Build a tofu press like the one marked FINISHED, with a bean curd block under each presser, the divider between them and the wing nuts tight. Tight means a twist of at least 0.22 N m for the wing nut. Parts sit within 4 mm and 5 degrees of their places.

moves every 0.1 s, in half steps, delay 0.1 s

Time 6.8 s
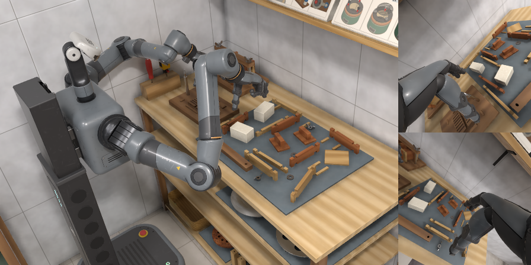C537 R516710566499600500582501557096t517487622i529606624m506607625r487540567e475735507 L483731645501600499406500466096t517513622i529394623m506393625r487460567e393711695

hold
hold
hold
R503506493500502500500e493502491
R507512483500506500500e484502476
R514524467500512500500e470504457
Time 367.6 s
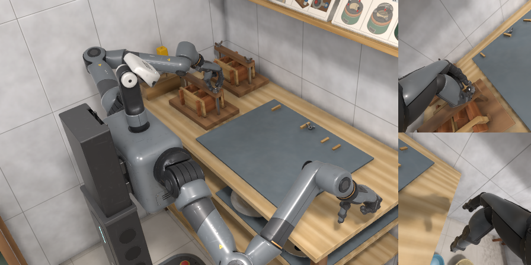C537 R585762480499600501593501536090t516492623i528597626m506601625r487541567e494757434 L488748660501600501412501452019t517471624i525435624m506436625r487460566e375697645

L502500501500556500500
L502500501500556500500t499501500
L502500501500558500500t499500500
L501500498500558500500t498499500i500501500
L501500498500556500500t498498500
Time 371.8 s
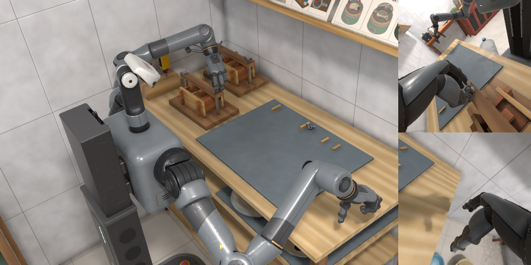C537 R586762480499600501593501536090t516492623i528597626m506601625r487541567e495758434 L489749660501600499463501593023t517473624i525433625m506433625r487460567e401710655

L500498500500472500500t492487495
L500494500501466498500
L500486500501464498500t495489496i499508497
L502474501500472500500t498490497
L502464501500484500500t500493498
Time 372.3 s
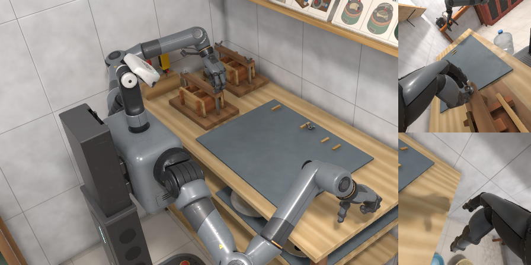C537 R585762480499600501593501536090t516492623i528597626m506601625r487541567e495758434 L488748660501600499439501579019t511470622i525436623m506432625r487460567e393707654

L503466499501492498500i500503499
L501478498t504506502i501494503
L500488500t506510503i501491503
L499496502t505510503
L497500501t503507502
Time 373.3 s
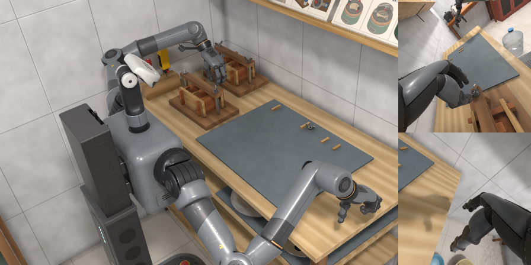C537 R585762480499600501593501536090t516492623i528597626m506601625r487541567e495758434 L489741660502600500432502574026t517475624i525433624m506432625r487460567e391705653

L526490489500486500500
L548494478500478500500e518498503
L571508468502466501500e528502505
L589522461502456501500e543504507
L601532455500448500500e553510507
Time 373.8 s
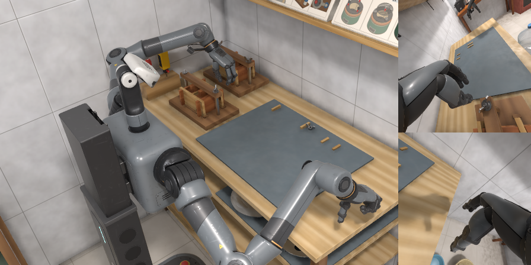C537 R585762480499600501593501536090t516492623i528597626m506601625r487541567e495757434 L501741655501600500418501558026t517475624i525433624m506432625r487460567e396705654

L606534452501446498500
L608538453501446498500
L608538453501446498500
L608538451503446497500
L608536451503444497500
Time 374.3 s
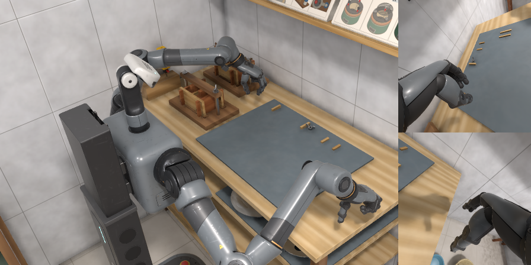C537 R585762480499600500593501536090t516492623i528597626m506601625r487541567e495758434 L530751643499600500401500511026t517475624i525432624m506432625r487460567e415709655

L608538451503444499500
L610538452503446499500
L609538454503446497500
L608538453503444497500e619514421
L603540453503446497500
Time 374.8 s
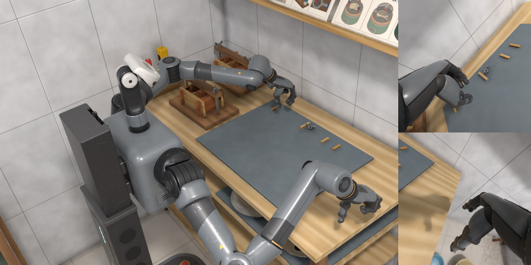C537 R585762480499600500593501536090t516492623i528597626m506601625r487541567e495758434 L560761631499600500408499461026t517475624i525432624m506432625r487460567e446716645

L597540457503450497500
L578540467503460497500
L555538475503472497500
L529530486501482498500
L512520498501492498500
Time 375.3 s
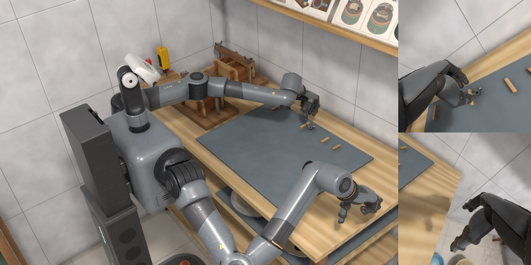C537 R586762480499600501593501536090t516492623i528597626m506601625r487541567e494757434 L581772622499600501428500430026t517475624i525432624m506432625r487460567e471721617

L503510503
hold
L501502498
hold
hold
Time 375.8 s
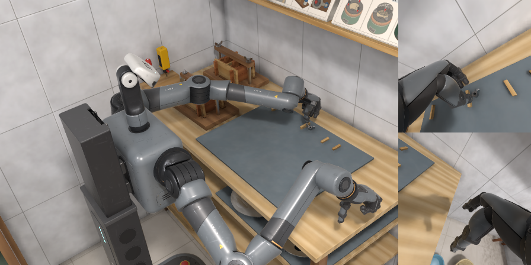C537 R585762480499600501593501536090t516492623i528597626m506601625r487541567e495757434 L582773622499600501430500429026t517475624i525432624m506432625r487460567e473722613

hold
L498508499500498500500
L499516497
L499528497501496498500
L501538498
L500540500499498497500
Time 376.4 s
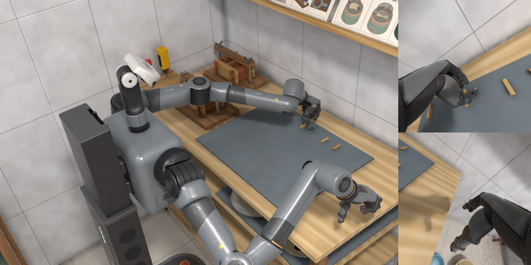C537 R585762480499600501593501536090t516492623i528597626m506601625r487541567e495757434 L582777621500600502431501427026t517475624i525432624m506432625r487460567e473724612

L500536500498498499500
L498526499
L501514498
hold
L499504502
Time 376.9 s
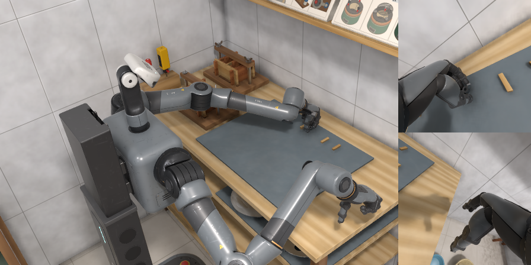C537 R585762480499600501593501536090t516492623i528597626m506601625r487541567e495757434 L582785621500600501432501427026t517475624i525432624m506432625r487460567e474729610

hold
R500500500 Lt500493500i500503501m500505500
hold
Li500504500m500505500
R501500503 L499504502t500493500i499507500m500505500
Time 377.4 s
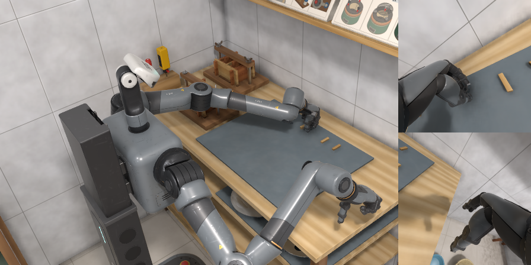C537 R585762480499600501593501536090t516492623i528597626m506601625r487541567e494757434 L582785621500600501432501427019t517471624i525435625m506436625r487460567e474729609

Lt500494500m500505500
Lt500494500i499506500m500505500
R500500500 Lt500497499i500505499m500501499
Lt501493498i500503499m500502499
Lt501490497i500504498m500503498r500500497
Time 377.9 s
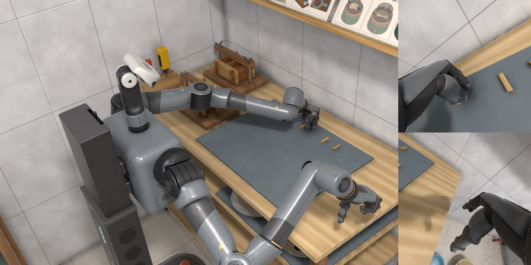C537 R585762480499600501593501536090t516492623i528597626m506601625r487541567e494757434 L582785621500600501432501427011t516469625i525441625m506440625r487460567e474729610

hold
L499502502m500504499r500500497
L502496501r500500497
L502484501
L500470500r500500497
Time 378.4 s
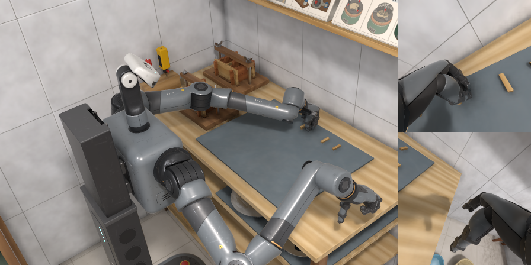C537 R585762480499600501593501536090t516492623i528597626m506601625r487541567e494758434 L582784621500600501432501426010t517467624i525441625m506441625r487459562e474728610

L497468501t500493498m500503498r500499498e502476512
L499472502e497482507
L500482500i500503499e501490503
L500492500m500503499
hold
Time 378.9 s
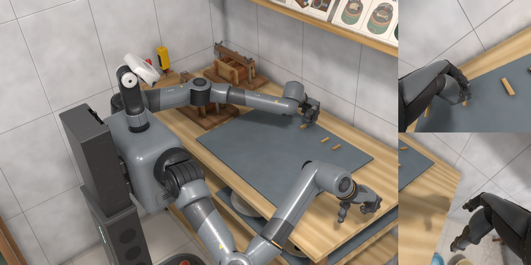C537 R585762480499600501593501536090t516492623i528597626m506601625r487541567e494757434 L582778621500600501432501427010t516467624i525441625m506440625r487459560e473725612

hold
L489496506500502500500
L476492516500506500500
L455484531500510500500
L434478545500514500500
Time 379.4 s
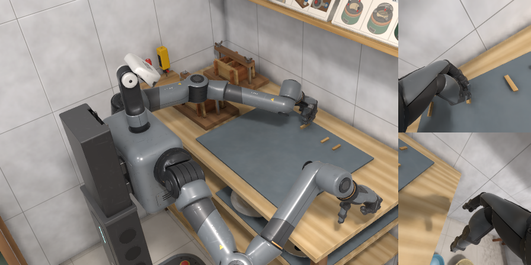C537 R585762480499600501593501536090t516492623i528597626m506601625r487541567e494757434 L578776623501600501430501429010t516467624i525441625m506440625r487459560e471724617

R499498502 L416472559499520502500t501493498i500504499m500504498
L404468567498522504500t501492498m500505498e402474603
L400466570499524502500t501491498i500505499r500500499e396468592
L401466568499524502500r500499499
L402466566498524504500
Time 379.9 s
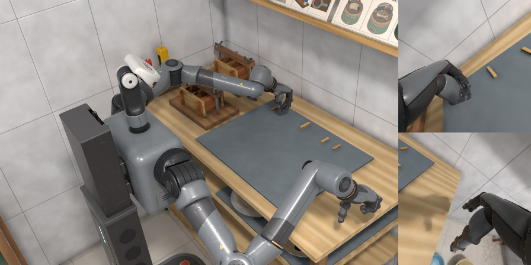C537 R586762480499600501593501536090t516492623i528597626m506601625r487541567e495758434 L554768640501600502417502444010t516467624i525441625m506440625r487459559e447719644

L399466567498524504500r500499499
L401466568497524503500
L400466570498524504500
L400466570499526502500e391464512
L401464568499526502500e396456501
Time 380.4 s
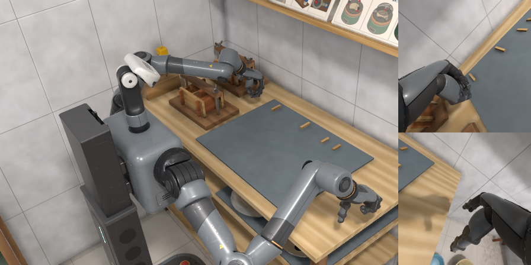C537 R585762480499600501593501536090t516492623i528597626m506601625r487541567e495758434 L527759657500600502407501464010t516467624i525441625m506440625r487457558e416712655

L401464568499524502500
L401464568499524502500
L400466570498524504500
L402464570498524504500
L400464570499524502500
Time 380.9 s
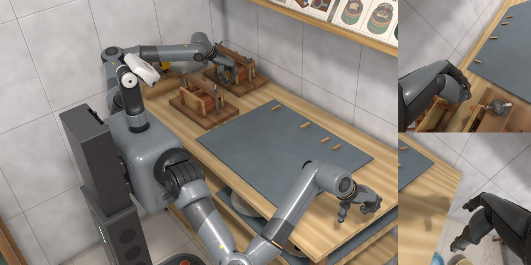C537 R585762480499600501593501536090t516492623i528597626m506601625r487541567e495758434 L499750675499600503401499486010t516467624i525441625m506440625r487457558e390702652

L401464568499524502500
L400464570499524502500
L402464570497524501500
L402466570497524501500
L406468567499524502500
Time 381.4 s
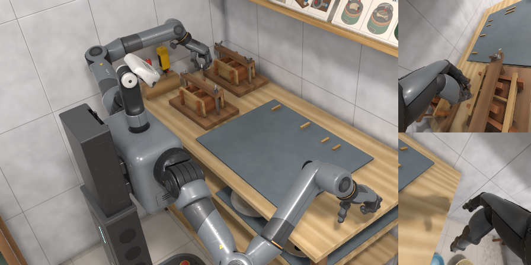C537 R585762480499600501593501536090t516492623i528597626m506601625r487541567e495758434 L472740693499600503400498509010t516467624i525441625m506440625r487457558e377697646

L416478559499520502500
L431492548499516502500
L454510533499512502500
L475522520
L490522509500502500500t501493498i500504499
